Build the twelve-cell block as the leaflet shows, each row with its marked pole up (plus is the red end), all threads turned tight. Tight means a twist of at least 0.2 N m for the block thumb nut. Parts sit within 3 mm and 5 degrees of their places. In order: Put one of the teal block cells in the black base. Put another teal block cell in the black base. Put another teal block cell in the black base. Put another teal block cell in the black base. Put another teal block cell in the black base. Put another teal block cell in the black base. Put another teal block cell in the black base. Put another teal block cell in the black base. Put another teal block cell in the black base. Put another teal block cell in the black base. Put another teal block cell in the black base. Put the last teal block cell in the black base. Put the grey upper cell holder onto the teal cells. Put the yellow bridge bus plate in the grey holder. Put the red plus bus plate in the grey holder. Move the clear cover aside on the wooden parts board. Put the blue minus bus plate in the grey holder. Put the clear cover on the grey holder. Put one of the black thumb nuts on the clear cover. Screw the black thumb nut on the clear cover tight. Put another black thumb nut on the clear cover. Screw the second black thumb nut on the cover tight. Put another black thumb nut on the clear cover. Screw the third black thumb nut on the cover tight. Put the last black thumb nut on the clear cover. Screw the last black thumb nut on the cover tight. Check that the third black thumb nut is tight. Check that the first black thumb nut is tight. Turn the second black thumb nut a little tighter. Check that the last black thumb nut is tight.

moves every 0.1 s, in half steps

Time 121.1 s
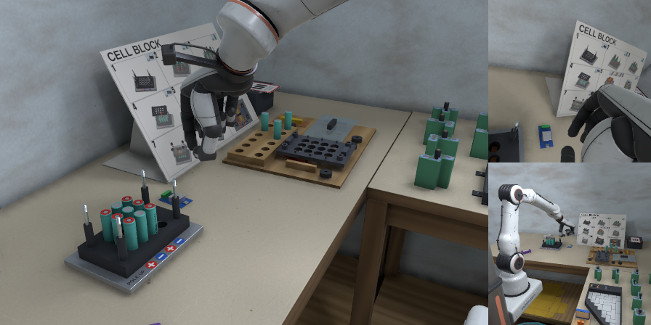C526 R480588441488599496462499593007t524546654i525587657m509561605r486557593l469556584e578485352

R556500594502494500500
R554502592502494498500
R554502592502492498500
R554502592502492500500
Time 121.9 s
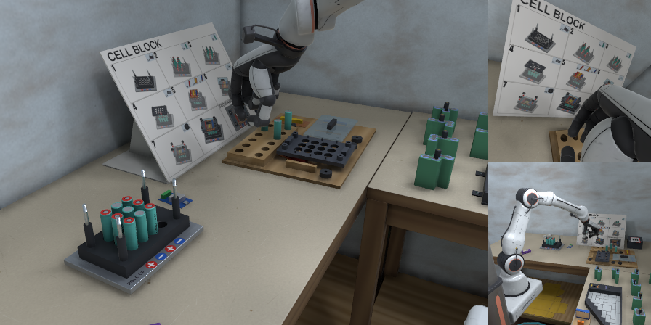C526 R502589480489599494453500588007t524546654i525587657m509561605r486557593l469556584e576492373

R554502592502494500500
R554504592502494500500
R552506590500494500500
R548516583500494500500
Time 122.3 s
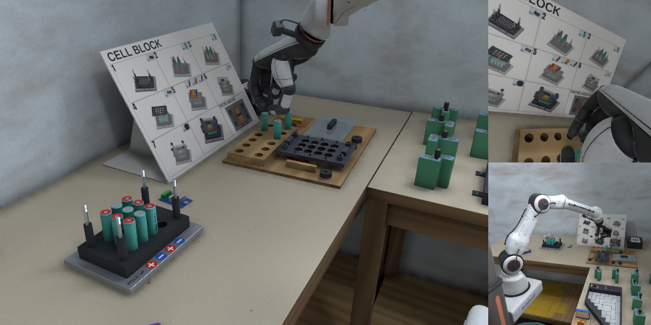C526 R515590503490599493447501585007t524546654i525587657m509561605r486557593l469556584e577500388

R543524571502494500500
R527530544
R513528519
R502516502
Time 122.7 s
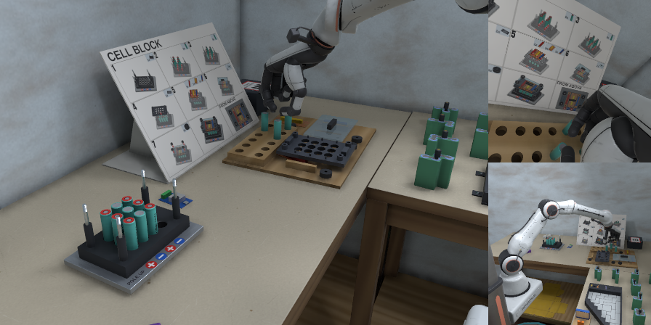C526 R521596514490599492444501583007t524546654i525587657m509561605r486557593l469556584e578507398

R500504498502500500500
hold
hold
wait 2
R498496496
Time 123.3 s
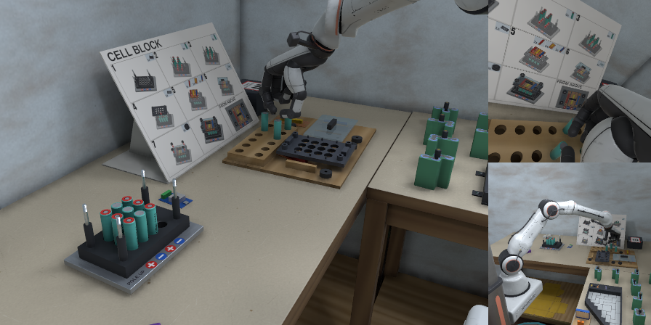C526 R521597514490599493444500583007t524546654i525587657m509561605r486557593l469556584e578507398

R498496494
hold
hold
R500500498
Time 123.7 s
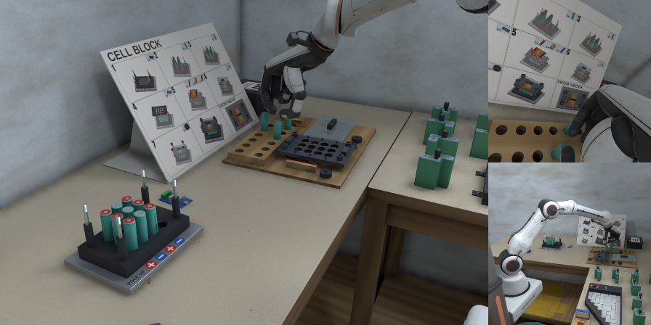C526 R521597514490599493444500583007t524546654i525587657m509561605r486557593l469556584e578507397

R500512496
R502522496
R502516496
hold
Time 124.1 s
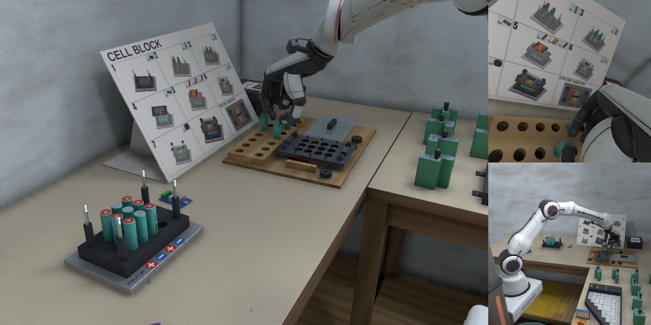C526 R521601514490599493444500583007t524546654i525587657m509561605r486557593l469556584e577508398

hold
hold
Rt500503500i500497500
Rt500505500i500495500
Ri500494500
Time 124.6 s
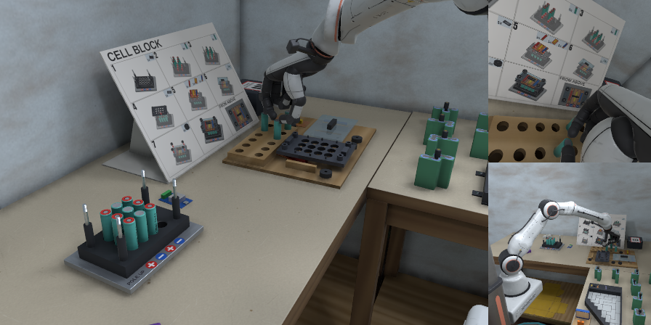C526 R521601514490599493444500583003t524549654i525585657m509561605r486557593l469556584e577507398

Rt500503500i501494499
Rt500498500i500499499
Rt501501499i501497498m500500499l501500499
Rt501505497i501495497m500500496r500500496l501500496
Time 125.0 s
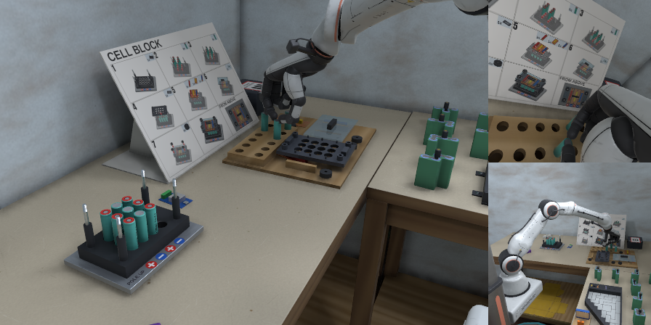C526 R521601514490599493444500583001t524550655i526582657m509561605r486557593l469556584e577507398

Rt501507497i501493497m500500495
Rm500500495r500500496l501501496
Ri501492496m500500495r500500496l501501496
Rt500507497m500500496r500500496
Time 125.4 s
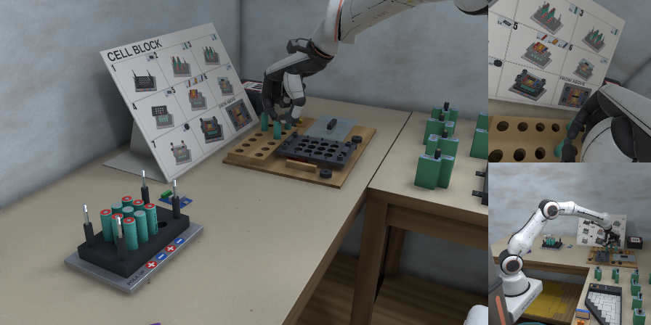C526 R521601514490599493444500583001t525550655i526582657m509562598r486557588l470557579e577507398

Rm500500496r499501496l500501497
Rm500500496r499501496l500501497
R500494498m500500496r500501496l500501497
R500480498m500501496r500501497l500501497
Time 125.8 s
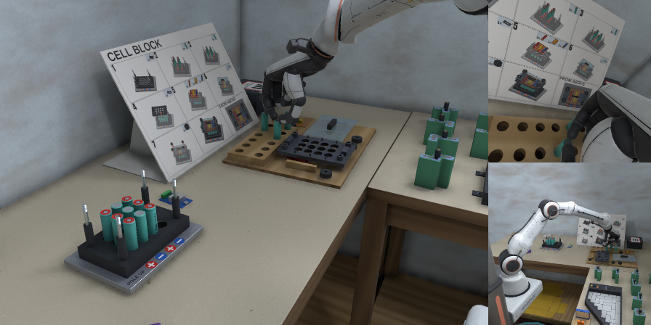C526 R521601514490599493444500583001t524550655i526582657m509562594r486557583l470558575e577507398

R500458496
R495434490502496500500m500502498r499502498l500501498
R486420477500492498500
R469418456500486498500
